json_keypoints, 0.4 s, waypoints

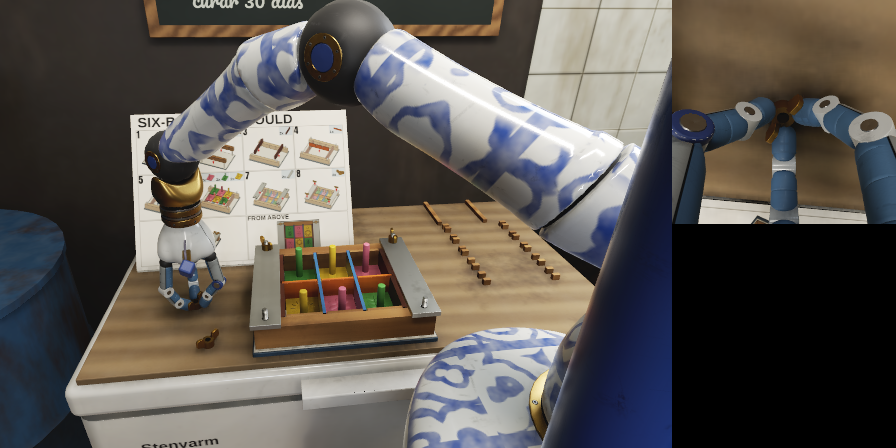R 445 460 880, 1 2 -100, 32 95 2, 13, tips 0 -16 147, 12 8 147, -11 7 146. Base. Camera -184 301 1336, 88 -11 -46, -12 -99 1
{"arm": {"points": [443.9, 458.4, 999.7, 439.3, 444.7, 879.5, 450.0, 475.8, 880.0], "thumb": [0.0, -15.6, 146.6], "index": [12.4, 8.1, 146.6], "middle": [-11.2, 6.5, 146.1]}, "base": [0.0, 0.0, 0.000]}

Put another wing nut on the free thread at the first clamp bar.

{"arm": {"points": [444.0, 458.6, 1005.1, 441.5, 451.0, 884.9, 448.0, 470.0, 885.3], "thumb": [0.0, -11.0, 144.6], "index": [8.1, 3.9, 143.9], "middle": [-8.1, 4.6, 144.9]}, "base": [0.1, 0.1, 0.000]}
